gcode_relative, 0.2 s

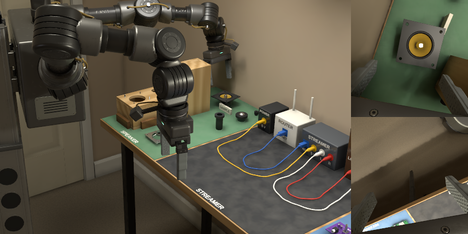R 259 -627 1072, 0 0 -100, 0 100 0, 110. L 734 209 897, 8 -19 -98, -91 -41 1, 99. Camera -123 -1767 1782, 29 85 -44, 95 -32 0

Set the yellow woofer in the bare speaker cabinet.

T1 G91 G1 X0.1 Y0.0 Z0.0
T2 G91 G1 X1.7 Y-23.7 Z0.4 A-1.1 B-0.5 C0.6 S99.0
